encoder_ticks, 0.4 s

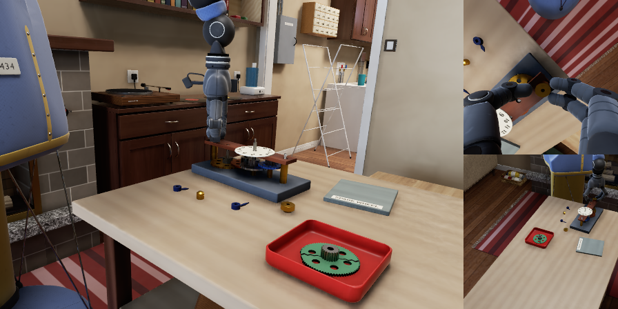R joints 122 15 -116 112 -63 22 84, 662 39 83, 0 0 -100, -18 98 0, 27, tips 0 -26 158, 15 24 160, -15 24 160. Torso joints 512. Camera 845 -823 278, -15 95 -26, 98 17 4
3432,2222,732,3321,1326,2298,3006,27,0,-26,158,15,24,160,-15,24,160,512

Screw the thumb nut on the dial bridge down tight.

3432,2222,735,3325,1325,2297,3015,18,0,-22,158,15,20,160,-15,19,160,512
